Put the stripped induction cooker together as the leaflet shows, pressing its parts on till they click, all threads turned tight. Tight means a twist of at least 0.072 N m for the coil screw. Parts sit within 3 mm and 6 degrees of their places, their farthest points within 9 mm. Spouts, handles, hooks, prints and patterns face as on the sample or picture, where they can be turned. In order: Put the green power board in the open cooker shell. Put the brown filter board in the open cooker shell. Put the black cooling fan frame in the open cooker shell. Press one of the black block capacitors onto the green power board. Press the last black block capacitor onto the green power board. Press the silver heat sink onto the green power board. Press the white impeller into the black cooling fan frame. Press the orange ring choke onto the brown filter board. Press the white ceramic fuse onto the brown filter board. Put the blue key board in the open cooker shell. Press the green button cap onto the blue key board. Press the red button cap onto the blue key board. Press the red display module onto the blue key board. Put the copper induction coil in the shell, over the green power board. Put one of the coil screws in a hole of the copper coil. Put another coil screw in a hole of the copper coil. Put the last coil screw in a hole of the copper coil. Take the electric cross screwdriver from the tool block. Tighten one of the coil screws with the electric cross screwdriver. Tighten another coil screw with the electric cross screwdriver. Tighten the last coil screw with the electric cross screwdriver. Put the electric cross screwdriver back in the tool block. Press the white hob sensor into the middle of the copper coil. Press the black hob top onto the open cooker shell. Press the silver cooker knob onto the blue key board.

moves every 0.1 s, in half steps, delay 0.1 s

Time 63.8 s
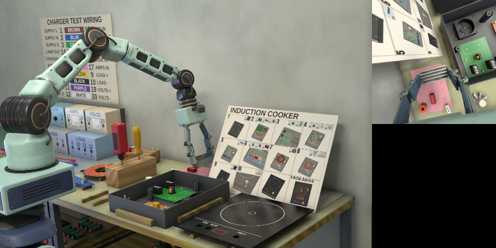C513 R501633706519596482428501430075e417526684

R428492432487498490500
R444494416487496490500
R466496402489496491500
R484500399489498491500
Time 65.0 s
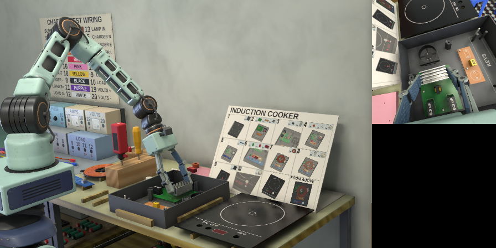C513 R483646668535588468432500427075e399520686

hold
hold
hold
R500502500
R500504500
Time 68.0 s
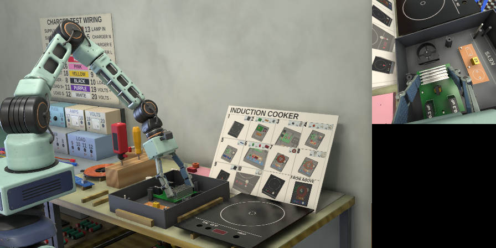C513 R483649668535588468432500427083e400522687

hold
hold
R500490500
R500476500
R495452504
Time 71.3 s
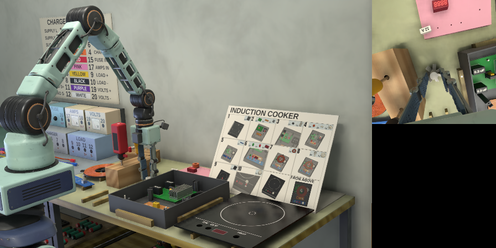C513 R455649710500600500573500432037e420509668

R500500500500500500475
hold
hold
hold
hold
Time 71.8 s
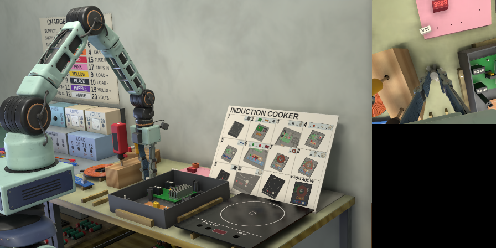C513 R455649710500600500573500432023e420509668

hold
hold
hold
hold
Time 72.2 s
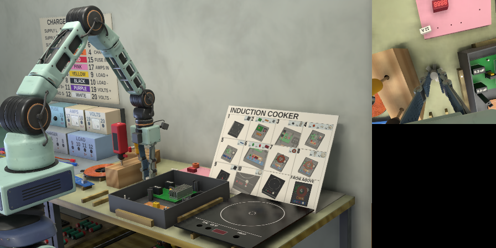C513 R455649710500600500573500432022e420509668

hold
R500490500
R500476500
R501454498
R506434494
R518428476
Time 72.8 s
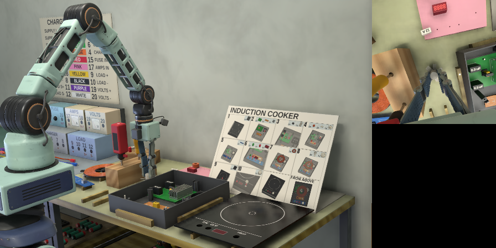C513 R455643710500600500573500432022e418506666

R536432456
R553458438
R563484425
R565504422
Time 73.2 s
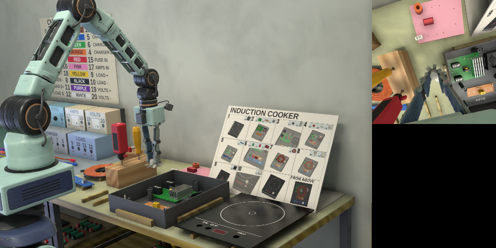C513 R462630701500600500573500432022e417499656

R568510421
R567512423
R567512423
R565512422
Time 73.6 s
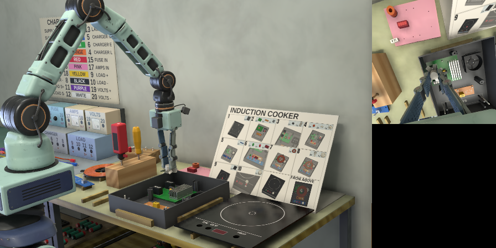C513 R477631684500600500573501432022e425499649

R565512422e533512478
R568516421
R566522425
R554530437
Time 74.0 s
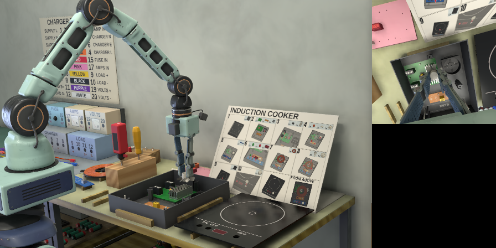C513 R491634667500600500573501432022e434502643

R541536452
R523534472
R509524489
R501512498
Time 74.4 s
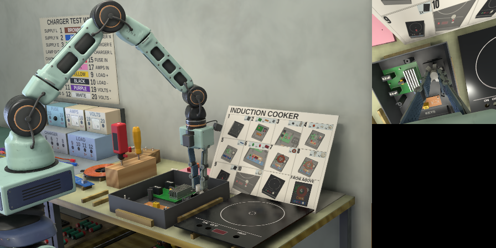C513 R500642656499600500573501432022e442508639

R500504500
hold
hold
R499502502
R499506502
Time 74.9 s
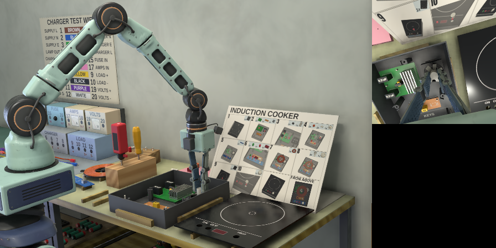C513 R501643655500600500573500432022e443509639

R500508500
R500508500
R500510500
R502510501
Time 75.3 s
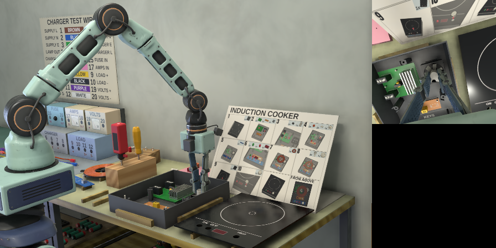C513 R500645655500600500573500432022e444510639

R502510501
R500508500
hold
hold
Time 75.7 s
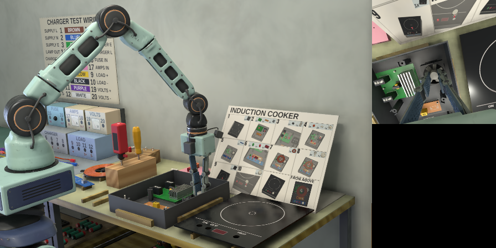C513 R501646655500600500573500432022e445511640

R500512500
R500520500
R500526500
R498532499
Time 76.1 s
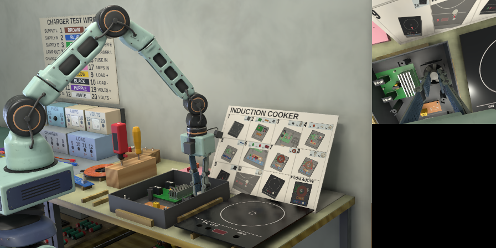C513 R501647655500600500573500432022e445511640

hold
R500532500
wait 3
R500534500
hold
hold
R500520500
R500506500
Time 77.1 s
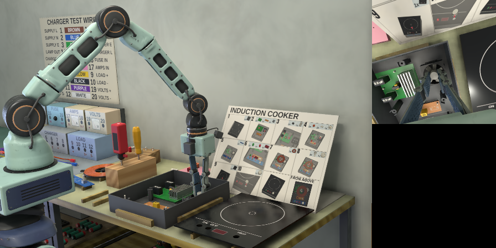C513 R501647655500600500573500432022e445511640

R498504499
R498502499500500500510
hold
hold
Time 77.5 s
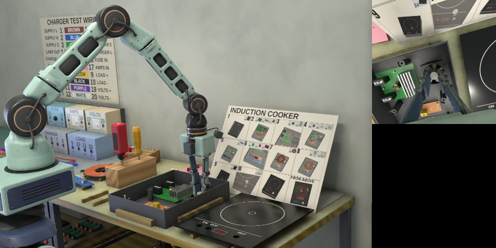C513 R501647655500600500573500432025e445511640

R500502500
hold
hold
hold
R500488500
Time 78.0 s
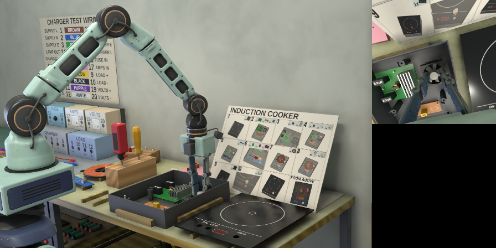C513 R501647655500600500573500432032e445511640

R500472504
R499452518
R499440538500506500500
R498450568500532500500
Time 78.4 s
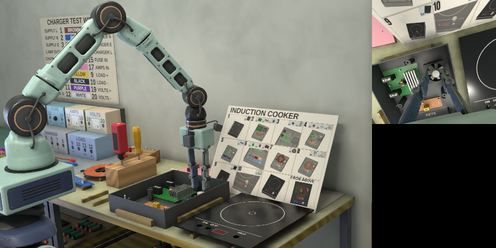C513 R500639658500600500573500432032e442508640

R496472592500558500507
R495492605499566502500
R497504611500562500500
R497510611500558500500
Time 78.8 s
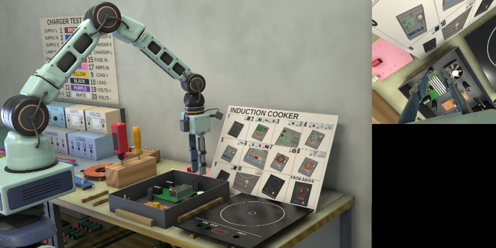C513 R500634678500600500540500408039e437508650

R495510610500558500500
R495508610500558500500
R496508613501560498500
R498510609501558498500
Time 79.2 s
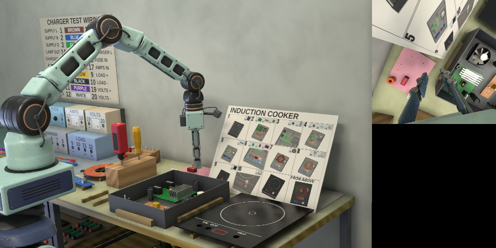C513 R499636705500600499492499400039e433521669

R497510611503558499500
R497510611503560499500
R498510609503562499500
R498516597501556498500
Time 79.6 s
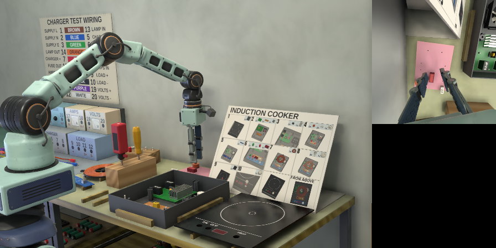C513 R498638730499600500449499414039e433538680

R498518577501544498500
R499518555503526499500
R499518530
R500510512
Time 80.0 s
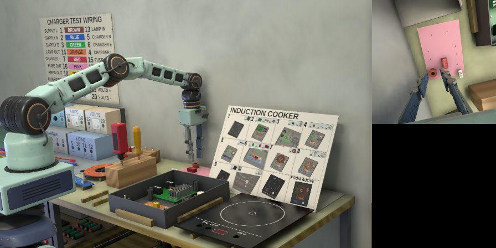C513 R498642741500600500432500427039e434550684

hold
R502498501
R502500501500502500500
hold
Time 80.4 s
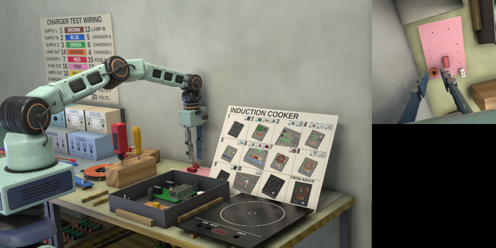C513 R498642742500600500432500427039e435552684

R500500500500500500500
R500502500
R500514500
R501526498
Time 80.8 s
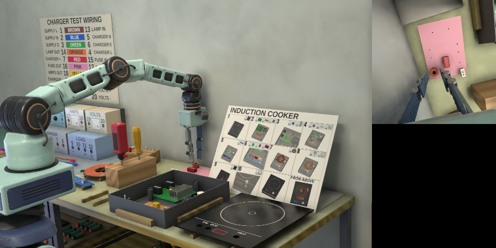C513 R498643742500600500432500427039e435553684

R501530498
R500528500
R499518502
hold
